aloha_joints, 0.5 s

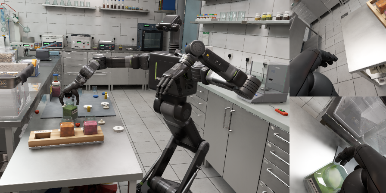R joints 83 55 -87 101 -133 88 -99, 523 -341 113, -6 -9 -99, 81 -58 0, 70, tips 15 4 124, 23 89 126, 7 90 125, -10 40 66, -22 39 60. L joints 74 77 -40 118 86 -87 24, 400 338 305, 0 0 -100, -97 25 0, 96, tips 15 12 123, 21 -106 124, 4 -106 125, -13 -107 122, -28 -104 102. Torso joints 332. Base. Camera 1233 1053 585, -67 -70 -26, -73 68 5
[1.287, 1.349, -0.702, 2.065, 1.510, -1.525, 0.427, 1.00, 0.015, 0.012, 0.123, 0.021, -0.106, 0.124, 0.004, -0.106, 0.125, -0.013, -0.107, 0.122, -0.028, -0.104, 0.102, 1.446, 0.956, -1.519, 1.762, -2.317, 1.535, -1.721, 0.73, 0.015, 0.004, 0.124, 0.023, 0.089, 0.126, 0.007, 0.090, 0.125, -0.010, 0.040, 0.066, -0.022, 0.039, 0.060, 0.332, 0.000, 0.000, 0.000]

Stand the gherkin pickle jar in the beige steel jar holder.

[1.287, 1.349, -0.702, 2.065, 1.510, -1.525, 0.427, 1.00, 0.015, 0.012, 0.123, 0.021, -0.106, 0.124, 0.004, -0.106, 0.125, -0.013, -0.107, 0.122, -0.028, -0.104, 0.102, 1.444, 0.957, -1.519, 1.763, -2.319, 1.534, -1.720, 0.63, 0.015, 0.009, 0.124, 0.023, 0.085, 0.125, 0.007, 0.085, 0.125, -0.010, 0.040, 0.066, -0.021, 0.039, 0.059, 0.332, 0.000, 0.000, 0.000]
